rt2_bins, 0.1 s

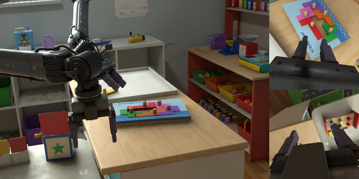R 590 -155 96, 1 5 -100, -83 -56 -3, 94. L 426 288 102, 78 -9 -62, -12 -99 0, 36. Base. Camera 1104 -900 522, -43 85 -31, 90 44 -5

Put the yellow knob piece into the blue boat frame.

0 128 128 128 128 128 128 0 116 140 128 127 129 115 159 128 128 128
